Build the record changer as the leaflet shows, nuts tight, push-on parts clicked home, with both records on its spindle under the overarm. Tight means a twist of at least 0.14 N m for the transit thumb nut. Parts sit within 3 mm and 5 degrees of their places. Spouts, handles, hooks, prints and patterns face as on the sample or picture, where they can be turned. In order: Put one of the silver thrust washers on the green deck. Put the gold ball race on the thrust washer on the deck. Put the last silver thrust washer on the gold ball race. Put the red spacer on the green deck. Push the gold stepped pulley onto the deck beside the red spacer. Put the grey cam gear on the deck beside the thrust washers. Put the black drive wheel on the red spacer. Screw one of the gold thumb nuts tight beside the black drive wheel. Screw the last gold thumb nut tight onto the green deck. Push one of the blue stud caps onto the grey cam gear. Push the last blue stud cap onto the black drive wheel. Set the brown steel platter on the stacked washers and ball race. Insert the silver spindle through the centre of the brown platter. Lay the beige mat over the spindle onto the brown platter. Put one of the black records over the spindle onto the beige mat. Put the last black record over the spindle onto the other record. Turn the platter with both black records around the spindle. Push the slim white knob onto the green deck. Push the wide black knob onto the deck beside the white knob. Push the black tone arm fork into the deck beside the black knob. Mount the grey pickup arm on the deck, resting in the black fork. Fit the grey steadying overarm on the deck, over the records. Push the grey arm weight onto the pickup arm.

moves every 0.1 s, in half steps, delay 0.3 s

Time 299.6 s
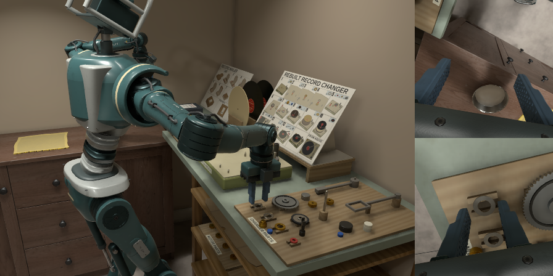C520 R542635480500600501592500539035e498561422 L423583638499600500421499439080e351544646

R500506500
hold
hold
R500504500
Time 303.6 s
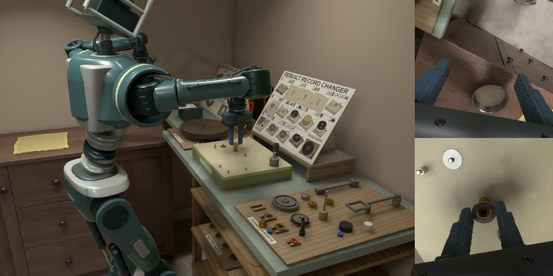C520 R529622569500600501592500539028e536547496 L424583638499600500421499439080e351544646

hold
hold
R500510500
R500520500
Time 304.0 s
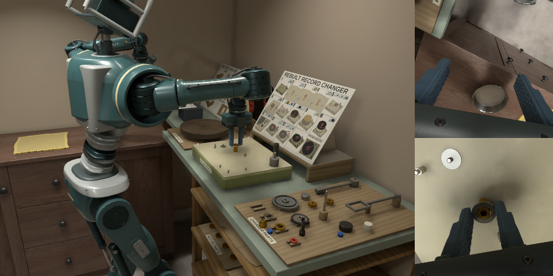C520 R529622569500600501592500539028e536547496 L423583638499600500421499439080e351544646

R500528500
R500528500
R500522500
R500514500
R500508500
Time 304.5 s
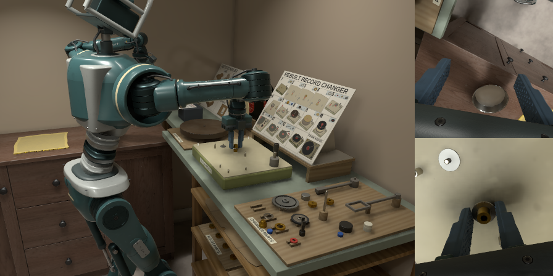C520 R529626569500600501592500539028e536549497 L424583638499600500421499439080e351544646

hold
hold
R500502500500500500510
hold
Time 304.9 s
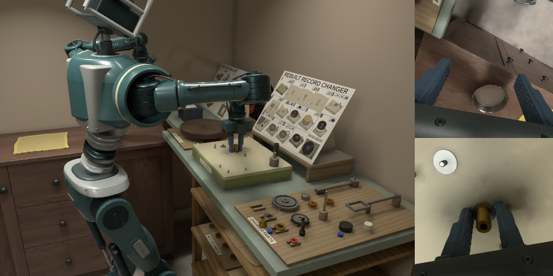C520 R529629569500600501592500539029e536551497 L423583638499600500421499439080e351544646

hold
hold
R499492494
R505474485500502500500
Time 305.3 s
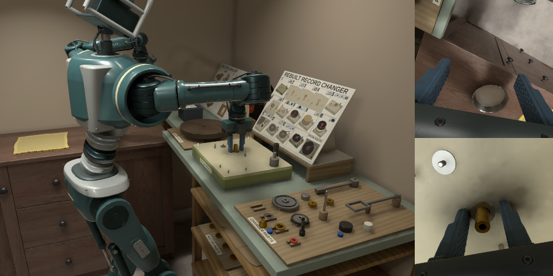C520 R530629569500600501592499539038e536551497 L424583638499600500421499439080e351544646

R520462461500508500500
R535468429500516500500e501478426
R545482402500520500500
R549494395500520500500
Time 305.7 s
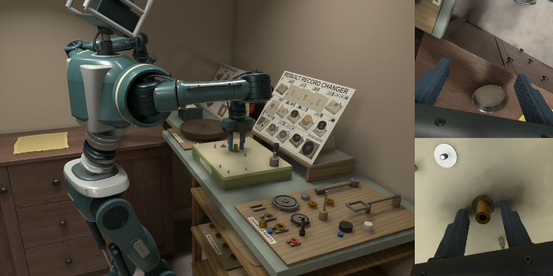C520 R530627567500600501592500539039e536550496 L424583638499600500421499439080e351544646

R550500394498520501497
R549500396498522501500
R550500394500522500500
R549500395500522500500
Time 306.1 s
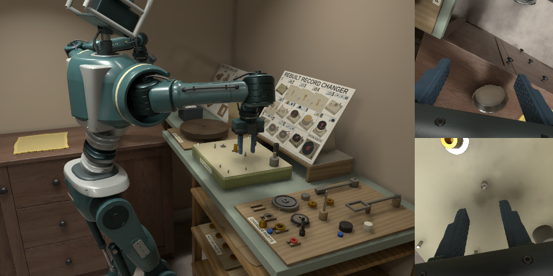C520 R539622547500600501597499525039e535547477 L424583638499600500421499439080e351544645

R546500394497520499500
R541500391497522499500
R533500388500522500500
R523500386500522500500
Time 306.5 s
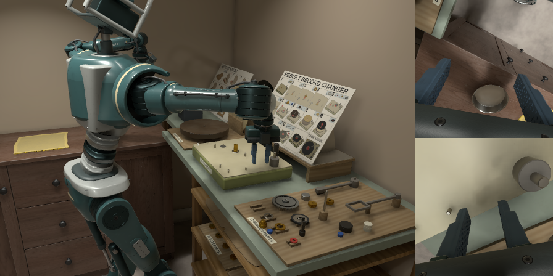C520 R548622527500600501599500511036e529550456 L423583638499600500421499439080e351544645

R514500385500520500500
R505500385498522501500
R499500385498522501500
R495500385497522499500e422528440
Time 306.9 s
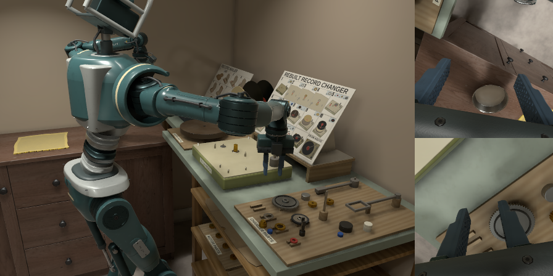C520 R556622501500600501600500494036e519553439 L424583638499600500421499439080e351544645

R493502386499520498500e423532448
R493502386500520500500e425532456
R492514390500520500500e433522465
R493536407498518501500e449516476
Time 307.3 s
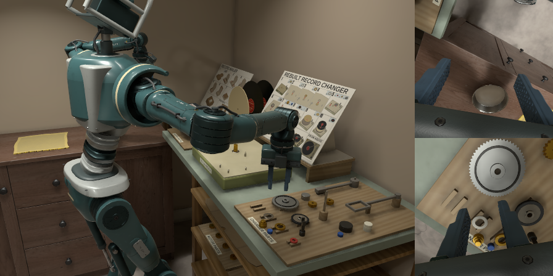C520 R555622477501600500598499478036e504558425 L423583638499600500421499439080e351544645

R495546432498512501500e469512487
R501538467500506500500
R501524487
R499510498
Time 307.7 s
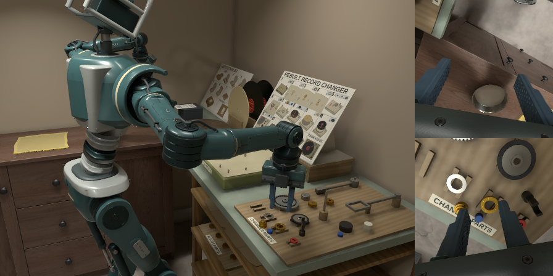C520 R553627455500600500594500465036e490564418 L423583638499600500421499439080e351544646

hold
hold
hold
R501512502
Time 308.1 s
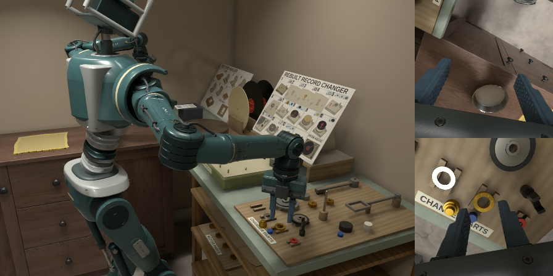C520 R553632453500600500593500464036e488564417 L424583638499600500421499439080e351544645

R501524502
R501530502
R501528502
R500520500
R500512500
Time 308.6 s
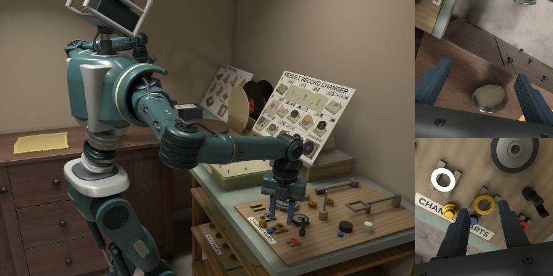C520 R553634453500600500593500464036e489564417 L423583638499600500421499439080e351544645

R500506500
hold
hold
R500502500500500500464
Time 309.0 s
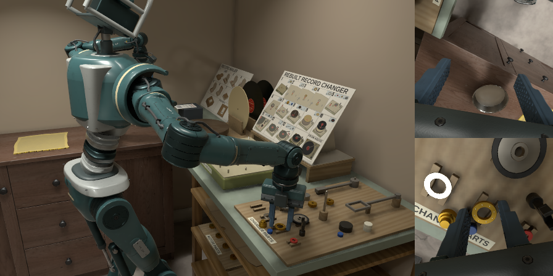C520 R553638453500600500593500464036e490563418 L423583638499600500421499439080e351544645

hold
hold
hold
hold
hold
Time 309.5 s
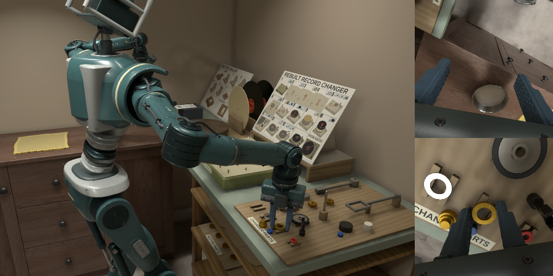C520 R553638453501600500593499464029e490563418 L423583638499600500421499439080e351544645

hold
R502492519
R504480544
R506476580
R506478606
R507480619
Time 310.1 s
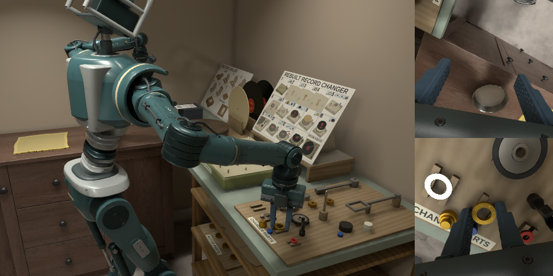C520 R553638454500600500593500464029e491563418 L423583638499600500421499439080e351544645

R509480622
R506480621
R503480620
R496480619e568470573
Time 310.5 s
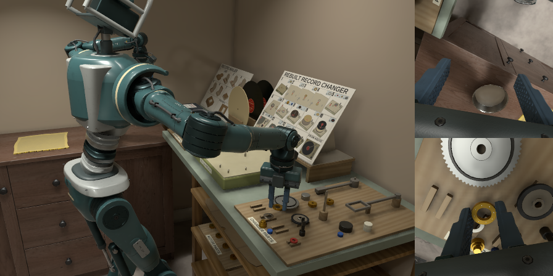C520 R555633474501600500593499464029e502559424 L423583638499600500421499439080e351544645

R488480620e561466578
R479478620
R471476615
R459476613
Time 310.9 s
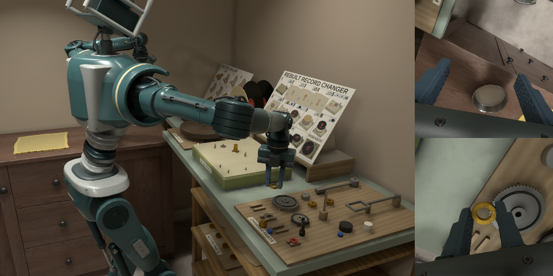C520 R556630496500600500593499464029e518554438 L424583638499600500421499439080e351543646

R453478609
R450476608
R448478609e525476596
R448478609e520476602
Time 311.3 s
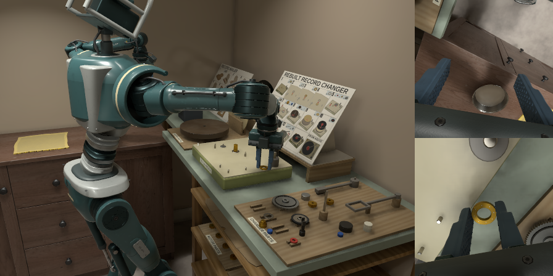C520 R550624524500600500593500464029e529548456 L424583638499600500421499439080e351544646

R450476608e512480606
R450478606e504482602
R453480598e498488598
R466492569
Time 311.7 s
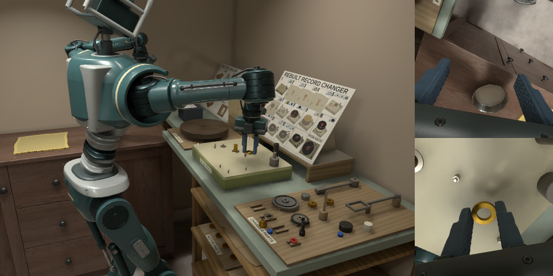C520 R539620547500600500593500464029e535543476 L424583638499600500421499439080e351544646

R481508536
R495510513
hold
hold
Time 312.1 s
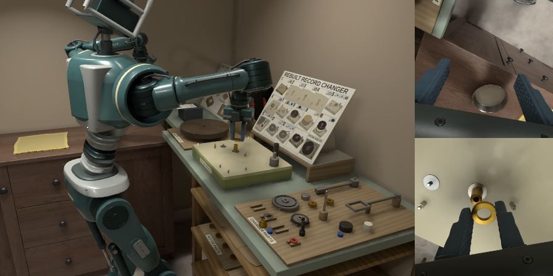C520 R530616567500600500593500464029e535541495 L423583638499600500421499439080e351544646

hold
R502512499
R503522501
R501526502
R501518502
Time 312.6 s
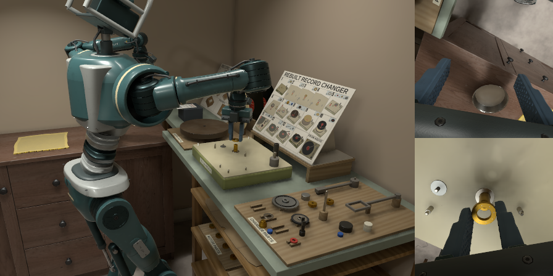C520 R529617569500600501593500464029e535541497 L423583638499600500421499439080e351544646

R500510500
R502504499
hold
R500500500
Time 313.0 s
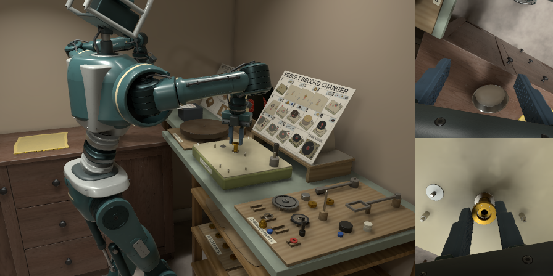C520 R529622569500600500593500464029e535544498 L424583638499600500421499439080e351544646

hold
hold
hold
R498498501
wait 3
R500510500
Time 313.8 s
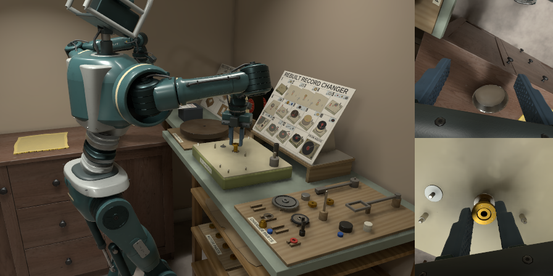C520 R530622569500600501593500464029e535544498 L423583638499600500421499439080e351544646

R500520500
R500528500
R500526500
R502520499
R502514499
